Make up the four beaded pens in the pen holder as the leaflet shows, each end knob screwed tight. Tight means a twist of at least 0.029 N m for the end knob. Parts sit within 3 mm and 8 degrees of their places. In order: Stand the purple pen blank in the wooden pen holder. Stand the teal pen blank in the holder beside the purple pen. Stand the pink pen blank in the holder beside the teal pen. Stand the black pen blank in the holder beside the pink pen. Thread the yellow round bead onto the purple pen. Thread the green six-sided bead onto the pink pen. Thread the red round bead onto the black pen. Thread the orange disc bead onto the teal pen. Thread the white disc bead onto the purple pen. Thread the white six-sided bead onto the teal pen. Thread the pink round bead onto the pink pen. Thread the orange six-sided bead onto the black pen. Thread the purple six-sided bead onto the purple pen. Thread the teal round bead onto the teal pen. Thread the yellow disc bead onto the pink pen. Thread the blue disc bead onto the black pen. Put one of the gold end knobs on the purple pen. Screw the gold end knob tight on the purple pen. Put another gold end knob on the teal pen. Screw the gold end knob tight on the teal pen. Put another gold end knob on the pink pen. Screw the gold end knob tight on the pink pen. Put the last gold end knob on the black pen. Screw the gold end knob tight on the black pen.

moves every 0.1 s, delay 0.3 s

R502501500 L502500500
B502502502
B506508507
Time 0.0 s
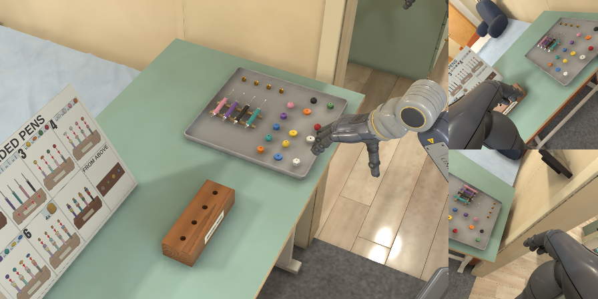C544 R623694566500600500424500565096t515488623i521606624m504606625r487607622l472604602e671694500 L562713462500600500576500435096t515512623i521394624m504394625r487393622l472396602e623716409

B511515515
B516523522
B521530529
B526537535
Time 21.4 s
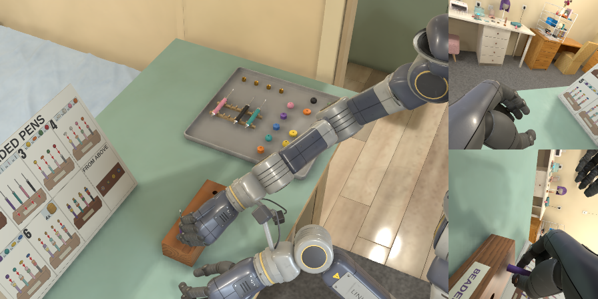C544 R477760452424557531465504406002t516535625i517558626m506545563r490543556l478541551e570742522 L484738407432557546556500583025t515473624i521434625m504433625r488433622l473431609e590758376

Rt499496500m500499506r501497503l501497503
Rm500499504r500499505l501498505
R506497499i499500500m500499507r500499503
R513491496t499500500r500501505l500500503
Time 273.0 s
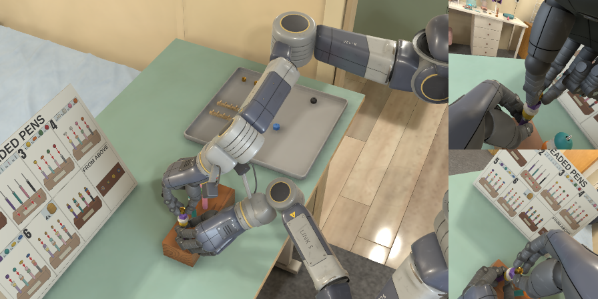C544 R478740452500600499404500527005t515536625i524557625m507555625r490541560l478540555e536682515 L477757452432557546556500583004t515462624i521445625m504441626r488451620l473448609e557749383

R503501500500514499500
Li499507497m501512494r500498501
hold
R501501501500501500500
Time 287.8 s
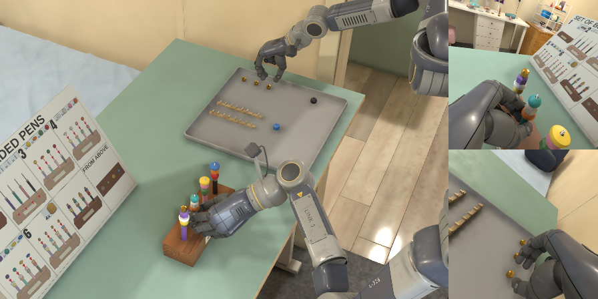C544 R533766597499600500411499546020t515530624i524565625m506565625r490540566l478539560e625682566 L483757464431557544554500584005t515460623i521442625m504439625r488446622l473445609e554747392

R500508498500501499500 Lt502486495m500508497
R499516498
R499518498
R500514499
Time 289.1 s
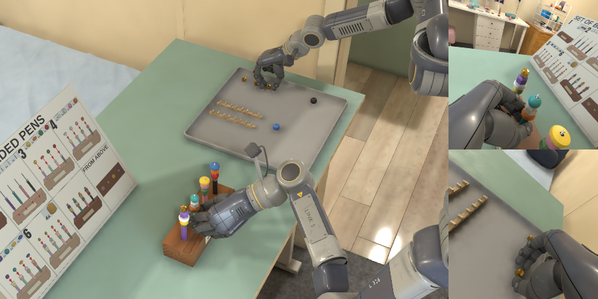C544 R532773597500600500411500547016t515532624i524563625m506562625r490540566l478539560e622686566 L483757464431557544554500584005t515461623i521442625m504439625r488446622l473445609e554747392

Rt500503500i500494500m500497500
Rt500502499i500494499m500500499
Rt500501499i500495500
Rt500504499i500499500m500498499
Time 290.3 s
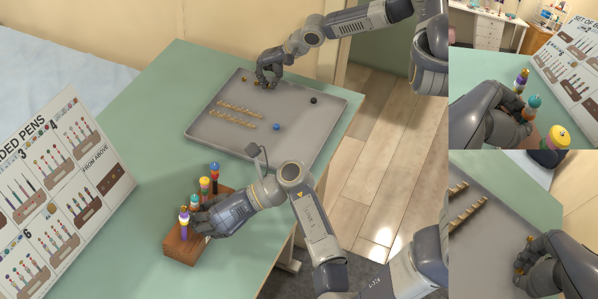C544 R532772597500600500411500547005t515536625i524557626m506556626r490540563l479539557e622684567 L483757464431557544554500584005t515461623i521442625m504439625r488446622l473445609e554747392

R487484462499483500500e498495500
R486485460500481500500
R486484459500481500500
R487485460500482500500
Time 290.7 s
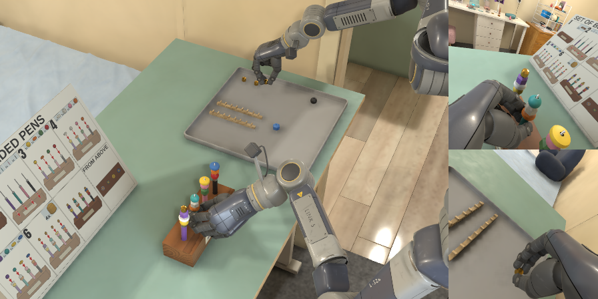C544 R529763588500600500406500534005t515536625i524556626m506556626r490541561l479540555e624680566 L483757464431557544554500584005t515461623i521442625m504440625r488446622l473445609e554746391

R486485460500482500500e489501502
R486485459499482500500e487499502
R486485459499481500500e484498502
R486485460500481500500e482500502
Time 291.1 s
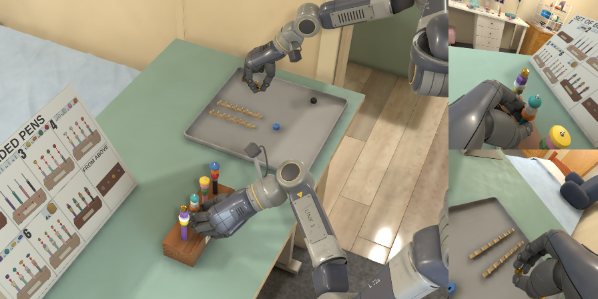C544 R523756571500600501400500507005t515536625i524556626m506556626r490541561l479540555e622679566 L483757464431557544554500584005t515461623i521442625m504440625r488446622l473445609e554747392

R487485460500482500500t499506498r500500499l500500499e482501502
R487485460500482500500e480503502
R487485460500482500500e477500501
R486485460500482500500r500501499e474499500
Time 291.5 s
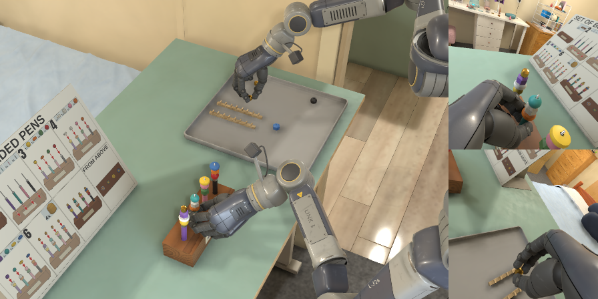C544 R516749554500600501402500478005t515536625i524556626m506556626r490541561l479540555e616679567 L483757464431557544554500584005t515461623i521442625m504440625r488446622l473445609e554747392

R486485459499482500500i500497499e472502499
R486485460499482500500e468500497
R487486460500482500500e468500496
R487485459500482500500e466500494
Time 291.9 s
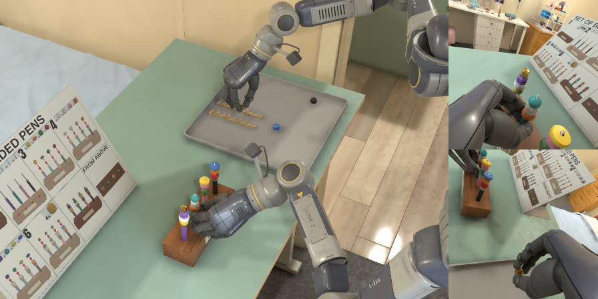C544 R510742537500600501412501453005t515536624i523556626m506556626r490541560l478540555e606679568 L484757464431557544554500584005t516461623i521442625m504440625r488446622l473445609e554747392

R486487459500482500500e462500491
R486489459500481500500e462501489
R486491459499482501500e463502487
R486494459499482500500e462502484
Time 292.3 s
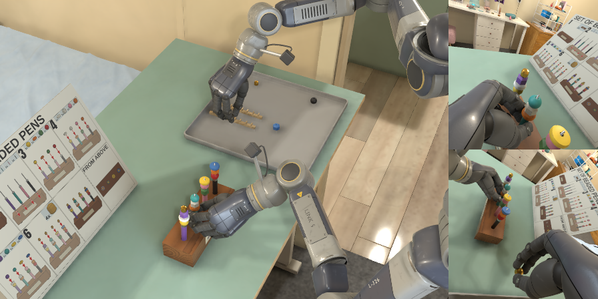C544 R503735519500600501428501430005t515536624i524556626m506556626r490542560l478540554e592679566 L483757464431557544554500584005t516461623i521442625m504440625r488446622l473445609e554747392

R486496458500482500500
R486499457500482501500
R486501457500482501500 Lt502487495i499509497l499499500
R485501457500482500500e461502469
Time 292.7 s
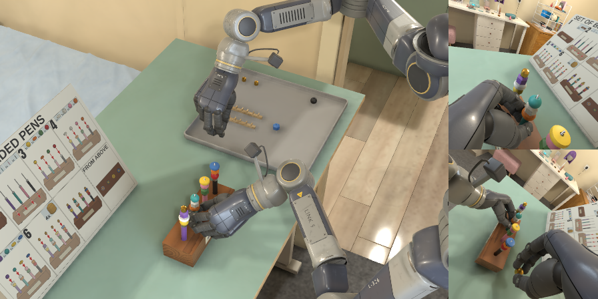C544 R496731502500600500450500413005t515536624i524556626m506556626r490542560l478540554e575679561 L483757464431557544554500584005t516461623i521442625m504440625r488446622l473445609e554747392

R486502457500482500500e461502465
R486501458500482501500e465503463
R487502460500483501500e468502461
R490501469500487500500
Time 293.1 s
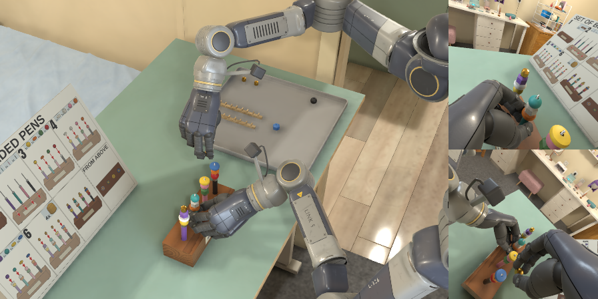C544 R489731483500600500476500403005t515536624i524556626m506556626r490542560l478540554e558682549 L484757464431557544554500584005t516461623i521442625m504440625r488446622l473445609e554747392

R494500478500491500500
R497501489500495501500
R500501497 L501500500500500500500
hold
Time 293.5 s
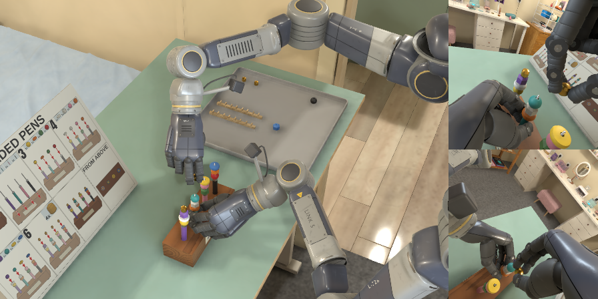C544 R484732468500600500499500400005t515536624i524556626m506556626r490542560l478540554e545683534 L483757464431557544554500584005t516461624i521443625m504440625r488446622l473445609e554747392

hold
hold
hold
hold
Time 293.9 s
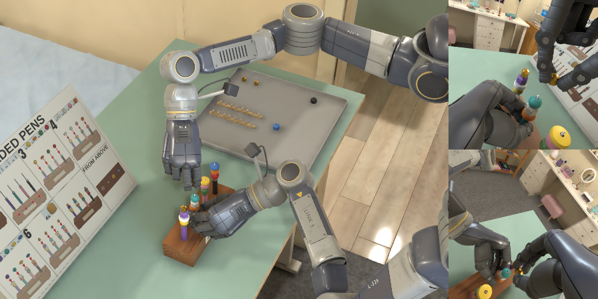C544 R482732464500600500505500400005t515536624i524556626m506556626r490542560l478540554e543684531 L483757464431557544554500584005t516461624i521443625m504440625r488446622l473444609e554747392

R502501500 Lt501486495l500501500
hold
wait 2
R503506498499500502500
R506512497499500505500
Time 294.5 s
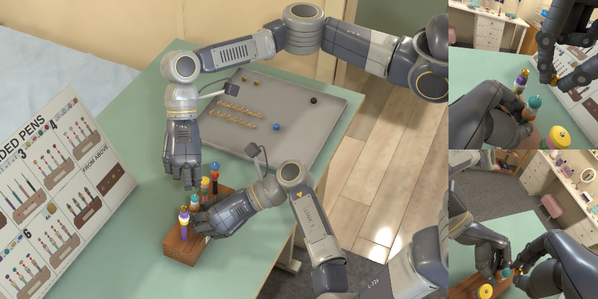C544 R482732465499600500505500400005t515536624i524556626m506556626r490542560l478540554e543684531 L483757464431557544554500584005t516461624i521443625m504440625r488446622l473445609e554747392

R506513497499500505500t501506499m500496498
R504511498499500504500
R503509499
R502508500
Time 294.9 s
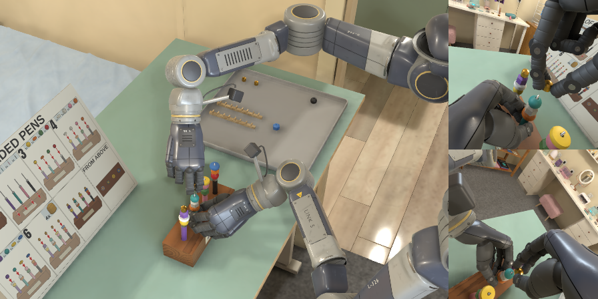C544 R484735464495600499505499400005t515536624i524556626m506556626r490542560l478540554e544686533 L483757464431557544554500584005t515461624i521443625m504440625r488446622l473445609e554747392

R501505500
hold
R501501499
hold
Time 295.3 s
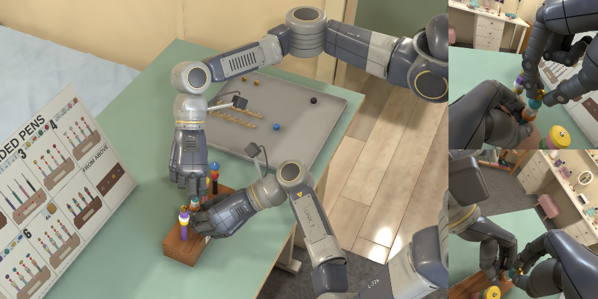C544 R484739464493600498505498400005t516536625i524556626m506556626r490542560l478540554e546688535 L483757464431557544554500584005t515462624i521443625m504440624r488446622l473445609e554747392

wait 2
Rt500503499i499499499m500498499
Rt500501500i500499500m500499500
Rt500498500i500502500m500502500
Rt500497500i500503500m500503500
Rt500496500i500504500m500504500
Rt500495500i500506500m500506500r500499502l500500501
Rt500498500i500504500r500500502l500500502
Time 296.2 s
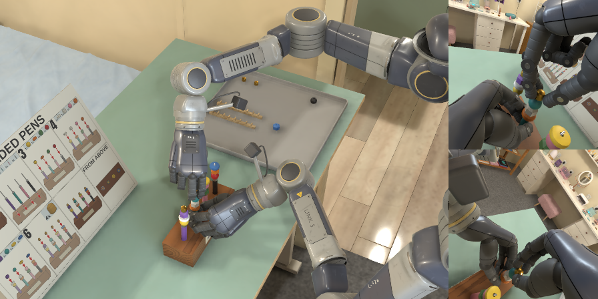C544 R484739464493600498505498400007t516534625i524557626m506557626r490542560l478540554e545689535 L483757464431557544554500584005t515462624i521443625m504440624r488446622l473445609e554747392

Rm500503500r500500503l500500503
Rr500500502
Rr500500502
R501500499500500498500m500499500r500500502l500500502
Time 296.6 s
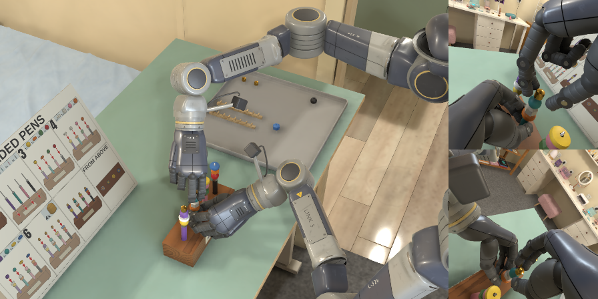C544 R484739464493600498505498400017t515530625i524562626m506562626r490541561l478540555e545689535 L483756464431557544554500584005t515462624i521443625m504440624r488446622l473445609e554747392

R500501500501500494500
R500502500502500494500t500507500i500494500m500494500r500499502l501499502
hold
R501500499501500499500t500508499i500494499m500494499
Rt500507499i499494499m500498499e497495496
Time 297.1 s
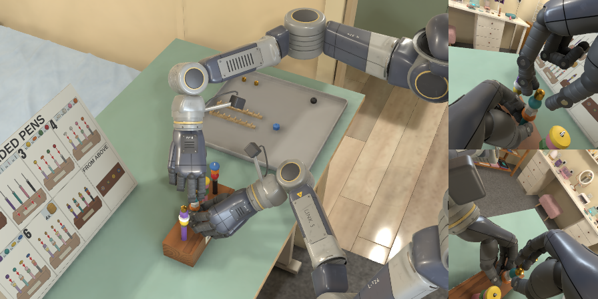C544 R484739464495600498505498400017t515531625i524562626m506563626r490541564l478540558e544689533 L483756464431557544554500584005t515462624i521443625m504440624r488446622l473445609e554747392

Rt499502499i499494500m500499499
Rt500506498i499499500m500497499l500500499
Ri499499499m500496499r500500498l500500498
Rt501507498r500500497l500500497
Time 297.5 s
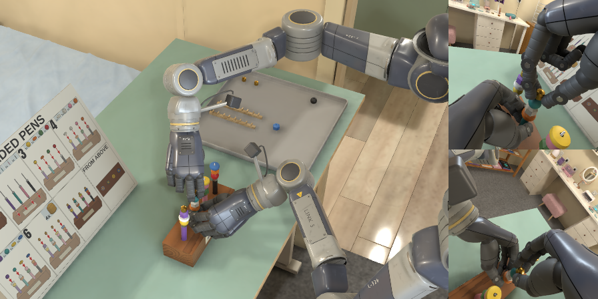C544 R484739464500600500505500400006t515536625i524556625m506558626r490540566l479539560e543688531 L483756464431557544554500584005t515462624i521443625m504440624r488446622l473445609e554747392

R501501500500512500500
R501501500500533500500r500500497l500501498e515489524
R502500500500545501500e519472527
R503500500499543501500
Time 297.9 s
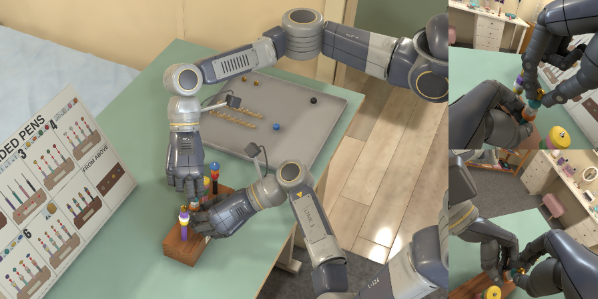C544 R484739464500600500505500400005t515537625i524556626m506558626r490540565l479539558e543687531 L483756464431557544554500584005t515462624i521443625m504440624r488446622l473445609e554747392

R502500500499539500500e509459505
R501500499500536500500
R501500498500533500500
R502501498500531500500
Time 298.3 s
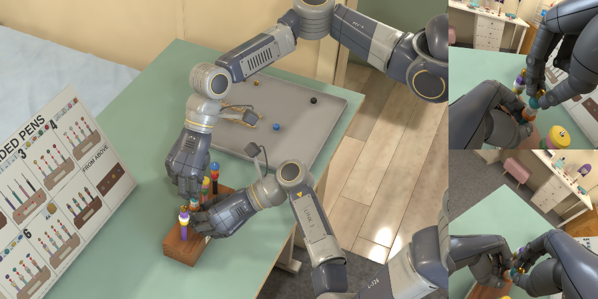C544 R484739464499600500452500412005t516537625i524557626m506557626r491540562l479540556e550678541 L483756464431557544554500584005t515462624i521443625m504440625r488446622l473445609e554747392

R502501499500531500500t499505498i500497499r499501499l500500499e496478482
R502500499500533500500e493500489
R501500499499537500500e488515491
R500500499500541500500
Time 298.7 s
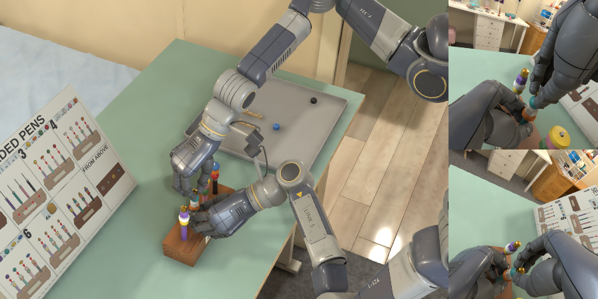C544 R484739464500600501415500447005t516537625i524557626m506557626r491540561l479540556e551658535 L483757464431557544554500584005t515462624i521443625m504440624r488446622l473445609e554747392

R500500499500547500500
R500500499500552500500
R501501499500555500500e479506452
R501501499501556500500t500505499i499499500m500498499
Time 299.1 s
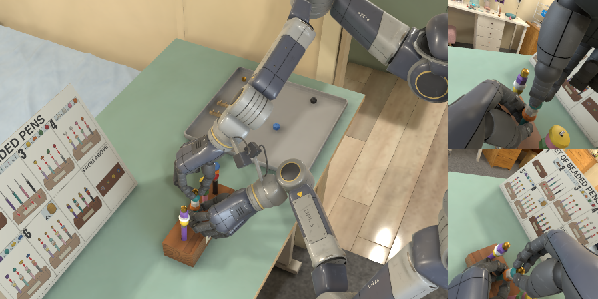C544 R484739464500600500400500498005t515537624i524556625m506557626r490541561l478540555e546660529 L483756464431557544554500584005t515462624i521443625m504440624r488446622l473445609e554747392

R501500499501556499500t500502500i500499500m500499500e484516450
R502500499500551499500t500499500i500501500m500501500
R502500500501514500500t500498500i500502500m500502500e497503485
R502501500501471500500t500497500i500504500m500504500
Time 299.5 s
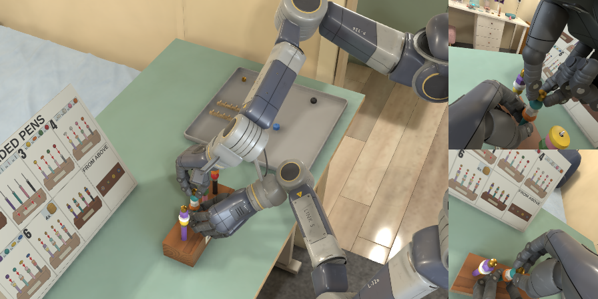C544 R484739463499600500429500571005t515536625i524556625m506557626r490541561l478540555e538663511 L483756464431557544554500584005t515462624i521443625m504440624r488446622l473445609e554747392

R502500502500449500500t500496500i500505500m500505500e512483541
R503500502499444499500t500497499r500500502l500500502
R502501501500443500500i500503500m500502499l501499502e520490550
R501501499500444500500t500500499m500500499l501499503
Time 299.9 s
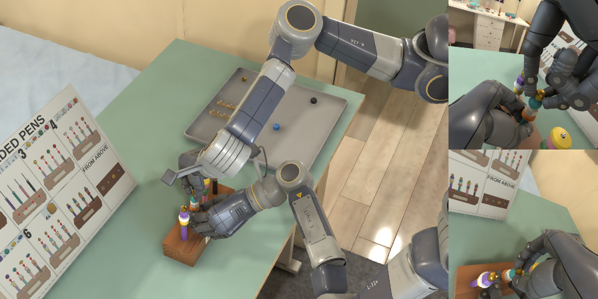C544 R483739463500600501445499584010t515533625i524558625m507559626r490541561l478540555e536665505 L483757463431557544554500584005t516462624i521443625m504441624r488446622l473446609e554747392

R502500499500450500500r500500502e520501541
R502500499499456500500r500500502l500500502e518499531
R502501499499459500500r500500502
R501500500499463500500r500500502e511513522
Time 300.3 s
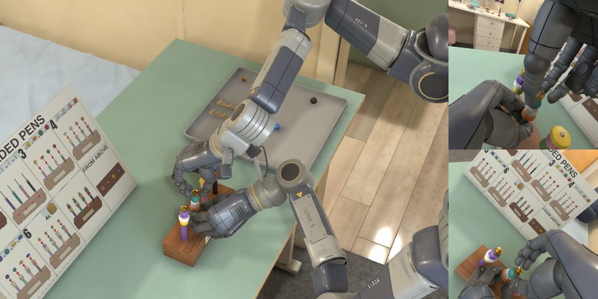C544 R484739464500600501401500516017t515531624i524562625m507563625r490541562l479539557e544661525 L483757463431557544554500584005t516462624i521443625m504441624r488446622l473446609e554747392

R500500500499466501500
R499499499498467501500r500499501
R500500499499465500500e501554514
R501500499500463500500e497564504 Le499499501
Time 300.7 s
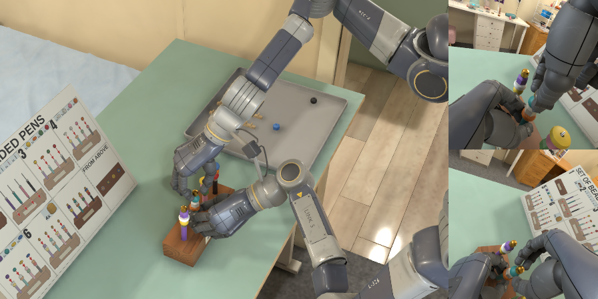C544 R484739464501600501407501462016t515531624i524562625m507563625r490541565l478539559e550663537 L483757463431557544554500584005t516462624i521443625m504441624r488446622l473446609e554747392

R501501500500461500500t500501500i500497500m500498500e493559491
R501501500500456501500t500504500i500495500m500495500e485547475
R501502499500452501500i500495500
R502502499500479500500i500494500m500495500 L501501499
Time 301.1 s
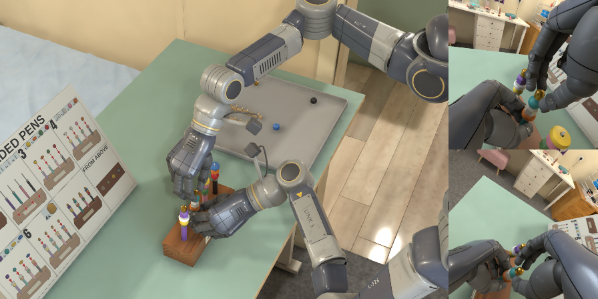C544 R484739463500600500438500422016t515531624i524562625m507563625r490540566l478539559e551684542 L483757464431557544554500584005t515462624i521443625m504441624r488446622l473446609e554747392

R501500499501519500500t500503500i500494500m500495500
R502500501501541500500t500503500i500494500m499500500
R502500501500543501500t500499500i499498499m500499499e514486522
R501500500500541501500t500503499i499498499m500498499r500500499l501500499
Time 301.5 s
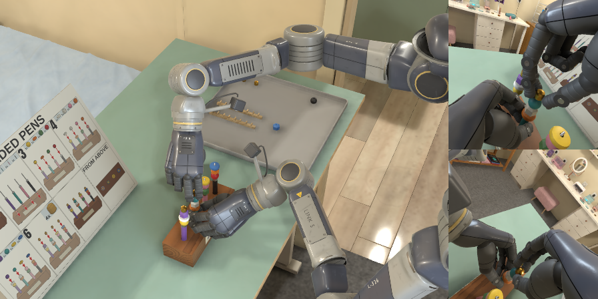C544 R484739463500600499493499400008t515535624i524557626m507558625r490540566l478539559e546697533 L483757463431557544554500584005t515462624i521443625m504441624r488446622l473446609e554747392

R501500498500540500500t501504498r500500497l501500498e503471508
R501500498500539500500l501500497
R501500498500538500500r500500497
R501500499500541500500t501503500i499497499r500501498l500501498
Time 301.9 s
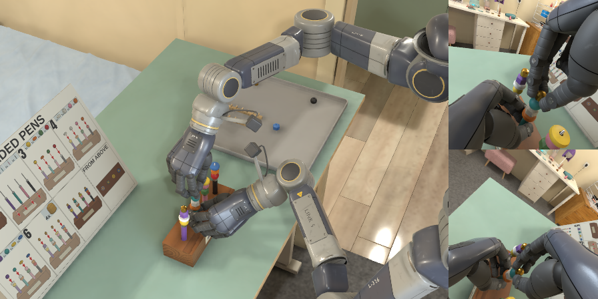C544 R484739464500600500437500422006t515534624i524554626m506557625r490540566l478539559e552692542 L483757464431557544554500584005t515462624i521443625m504441624r488446622l473446609e554747392

R501500499500544500500r500501498e484486479
R501500499500546500500
R501501499500551500500e476493460
R500501498500555500500
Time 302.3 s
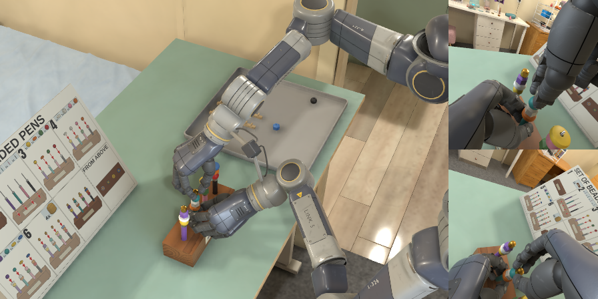C544 R484739464500600500407500463005t515535624i524555626m507556625r490540563l479539556e549683540 L483757464431557544554500584005t515462624i521443625m504441624r488446622l473446609e554747392

R500500498501556500500e477503447
R501501499501556499500t500502499i500499499m500499499 Lt500486495m500508496l500499500
R502501499500556499500t500501500i500500499m500500499e487506447
R503501499500538499500t500499500i500502500m500501500e493493464
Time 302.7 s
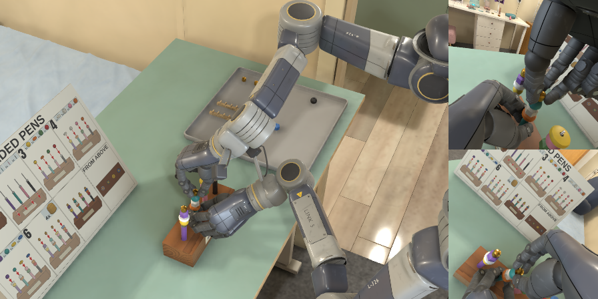C544 R484739464500600500406500534006t515535624i524555626m507556625r490541561l479540555e539681524 L483757464431557544554500584005t515462624i521443625m504441624r488446622l473446609e554747392

R502500500501495500500t500498500i500503500m500503500
R501500501500460500500t500496500i500504501m500504501e508486534
R502501502500446500500t500496500i500507500m500505500r500500501l500500501
R502500502500444500500m500504500r500500502l500500502
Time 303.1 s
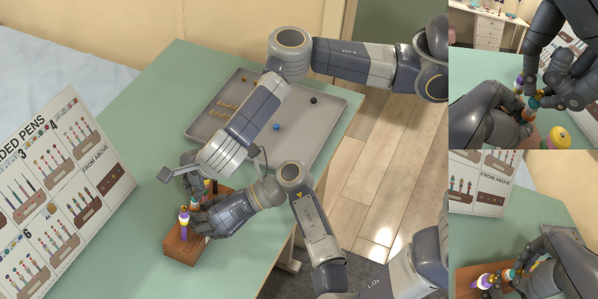C544 R484739463500600500463500593007t515534625i524555625m507557625r490541561l479540555e533682505 L483757463431557544554500584005t515462624i521444625m504441624r488446622l473445609e554747392

R502500500500443500500t500499500
R502500499499445500500t500501500i500501500r500500502l500500502
R502501499499450500500t500502500r500500502e524505540
R501500499499453500500r500500502
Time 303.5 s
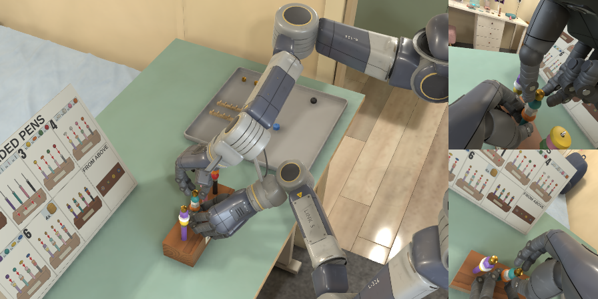C544 R484739464500600501412500548017t515530625i524561626m507561625r490541562l478540556e539678522 L483757463431557544554500584005t515462624i521444625m504441624r488446622l473445609e554747392

R501500499499457501500r500500502l500500501
R500500500499460501500
R500499500499462501500
R500499499499463500500l501499501e502520501
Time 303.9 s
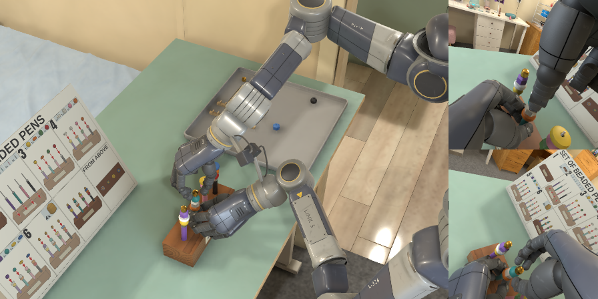C544 R484739464501600501402501482017t515531625i524563626m507562625r490541564l478540558e548680539 L483757463431557544554500584005t515462624i521444625m504441624r488446622l473445609e554747392

R501500499499462500500
R501501499499461500500
R500501500500456501500e484528474
R501501499500451501500
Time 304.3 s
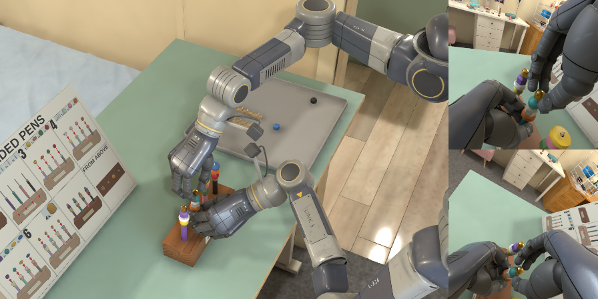C544 R484739464500600501433501425016t515531625i524563626m507562625r490541566l478540559e551688542 L483757464431557544554500584005t515462624i521444625m504441624r488446622l473445609e554747392

R502501498500465500500
R501499499500486500500
hold
hold
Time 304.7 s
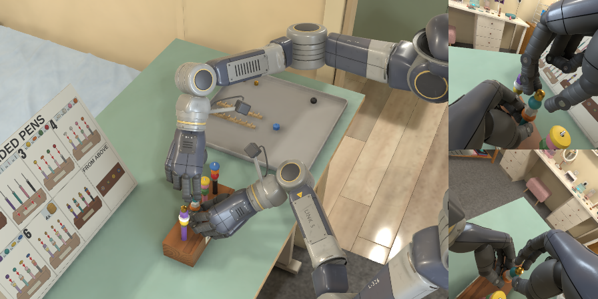C544 R484739464500600500483500401016t515531625i524563626m507562625r490541566l479539560e546698533 L483757464431557544554500584005t515462624i521444625m504441624r488446622l473445609e554747392

hold
hold
R501501499501500501500t500506500i500494500m500495500
R501501499501503501500
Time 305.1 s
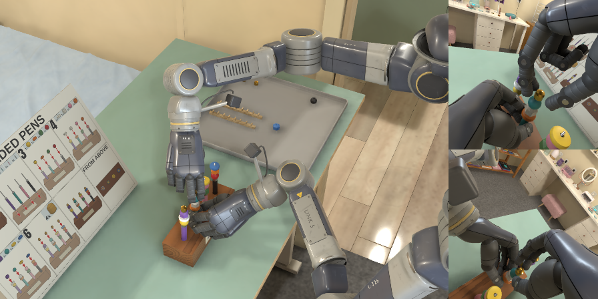C544 R484739464500600499505499400016t515531625i524563626m507562625r490541566l479539560e544698530 L483757464431557544554500584005t515462624i521444625m504441624r488446622l473445609e554747392

R501501500501521500500t500506500i500494500m500495500
R502501500501540500500t500506500i499494500m500495500e516497526
R502501500500546500500t500500499i499499500m500495500 Lt499485495m500507497
R502501499499543500500t501505498i499497499m500498499r500500499l500500499
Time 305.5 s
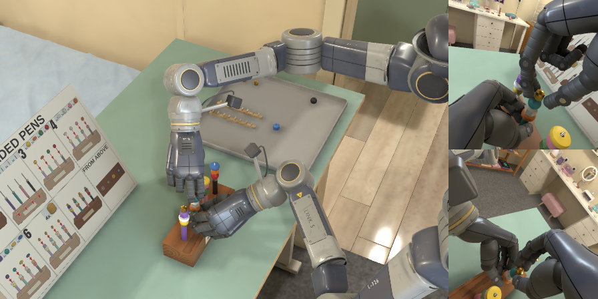C544 R484739464499600500503500400009t515535625i524559626m507559625r490541566l479539560e544698530 L483757463431557544554500584005t515462624i521444625m504441624r488446622l473445609e554747392

R501501499500541500500r500500497l500500498
R501501499500541500500t501507498m499501499l500500497
R501500498500542500500m499500499r500500497
R501500499500543500500t501505499m500499499r500500497l500501498
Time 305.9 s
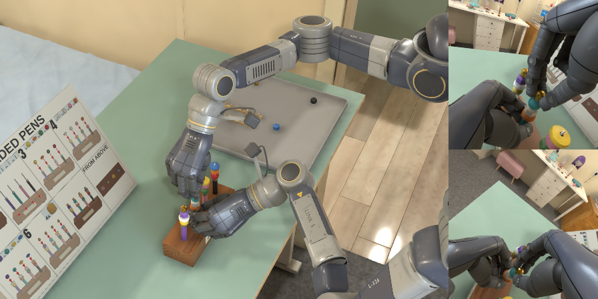C544 R484739464500600501451501413006t514536625i524556626m507556626r490541566l479539560e551696541 L483757464431557544554500584005t515462624i521444625m503441624r488446622l473445609e554747392

R500500499500545500500
R500500499500547500500
R500500498500550500500e477493465
R500500499500554500500
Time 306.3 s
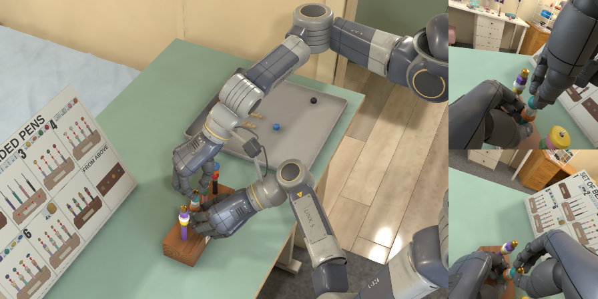C544 R484739464501600501407501464005t514537624i524557626m506557625r490540562l478539556e550690540 L483756464431557544554500584005t515462624i521443625m503441624r488446622l473445609e554747392

R501500499501556500500
R501501499501556500500t501504499r500501500l500500499e480502446
R501501499501556499500t500501500i500499500m500499500r500501500l500500499e485495448
R502501499501548499500t500499500i500501500m500501500r500499500l500500501e489481454
